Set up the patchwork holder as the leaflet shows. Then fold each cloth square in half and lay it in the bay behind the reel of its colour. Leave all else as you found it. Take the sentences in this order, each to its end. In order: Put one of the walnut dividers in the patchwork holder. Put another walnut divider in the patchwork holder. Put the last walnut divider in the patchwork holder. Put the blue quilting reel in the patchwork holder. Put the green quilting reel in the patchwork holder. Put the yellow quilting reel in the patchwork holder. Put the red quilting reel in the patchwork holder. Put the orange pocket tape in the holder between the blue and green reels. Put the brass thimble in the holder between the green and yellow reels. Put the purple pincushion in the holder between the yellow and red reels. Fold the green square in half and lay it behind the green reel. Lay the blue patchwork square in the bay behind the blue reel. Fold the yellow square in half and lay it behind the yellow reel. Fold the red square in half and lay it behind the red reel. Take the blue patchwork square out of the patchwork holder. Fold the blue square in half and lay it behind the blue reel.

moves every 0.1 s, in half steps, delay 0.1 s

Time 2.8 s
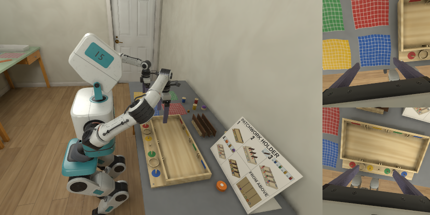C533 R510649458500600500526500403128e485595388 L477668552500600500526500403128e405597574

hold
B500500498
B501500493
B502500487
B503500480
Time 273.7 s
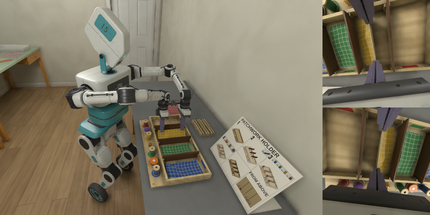C533 R512690470503599487521487403002e463599424 L549690478503599488479513597002e523610556

R495520518 L497520517
R496522515 L498522514e499502512
R497524512 L499522512
R498524510e506510513 L499522512
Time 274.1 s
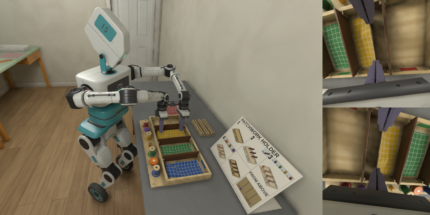C533 R511695474503599487522486403002e465602428 L548695482503599487479514597002e523611560

R497522508e506508513 L500522509
R497518508e504508509 L499520507
R498514505 L501514506
R497510503 L500508504
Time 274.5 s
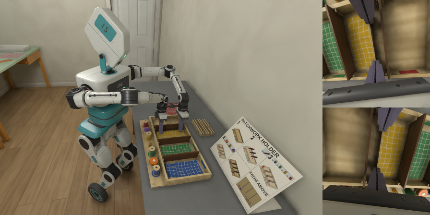C533 R511699475503599487522486403002e466603430 L548699483503599487479514597002e523613561

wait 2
R500500500 L502500499
hold
R500500500500500500513 L502502499500500500513
hold
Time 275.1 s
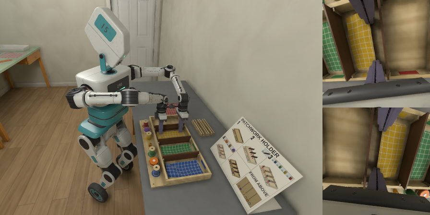C533 R511700475503599487522486403002e466604430 L548700484503599487479514597002e523613561

L500500500
hold
R500500500
hold
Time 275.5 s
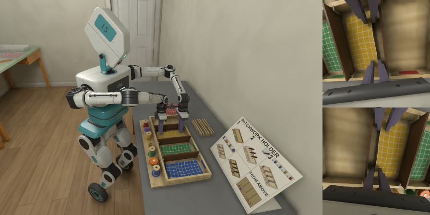C533 R511700475503599487522486403015e466604430 L548700484503599487479514597015e523613561

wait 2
R500492500 L501490502
R500482500 L501480502
R500470500 L500472500
R500464500503500501500 L499466498503500501500
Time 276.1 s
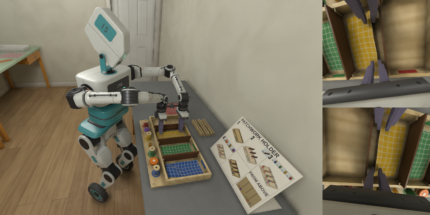C533 R511698476503599487522486403015e466603430 L548698484503599487479514597015e522612562

R501460497505500502500 L499460498505498502500
R500458496505500502500 L500456496507500501500
R501456497508500503500e490478483 L500456496507500501500
R501458497508500503500 L500458496508500503500
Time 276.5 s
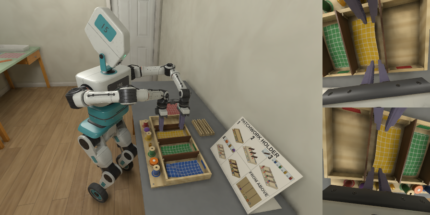C533 R511690475502599490522489403015e464599427 L548689483503599490478510597015e522609560

R502462495507500501500 L503462497508500503500
R500468496505500502500 L500468496507500501500
R499476498505500502500 L499474498504500500500
R502482499 L502482499503500501500e498486490
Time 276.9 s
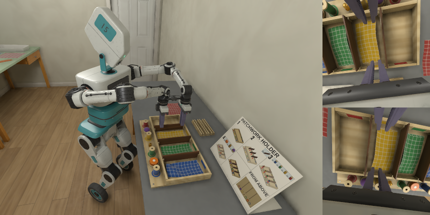C533 R511681474501600495522495403015e462596423 L548681482501600495478505597015e522605556

L502492499
R500498500
L500500500
hold
hold
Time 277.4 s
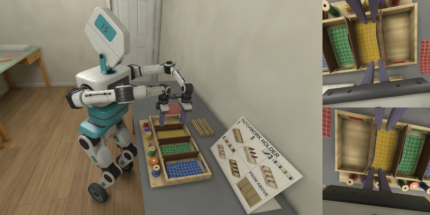C533 R511679474501600496522496403015e462595422 L548679482501600497478503598015e522603555

B500500506
B500500515
B500500526
L501500502 B500500536
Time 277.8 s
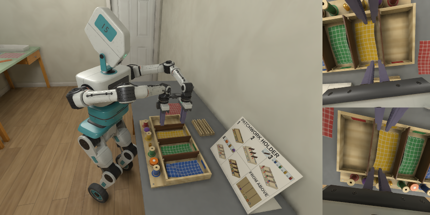C533 R512679479501600496526496404015e465595424 L549679488501600497474503597015e519603559

R501500502 B500500545
L499500503 B500500554
L499500503 B500500561
B500500567
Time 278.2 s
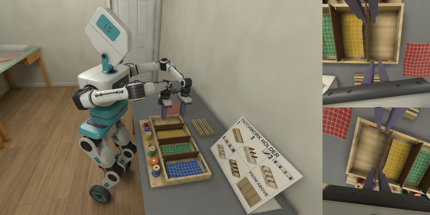C533 R515679496501600496541496409015e477595435 L550679512501600497459503591015e509603577

B500500572
B500500576
B500500578
B500500578
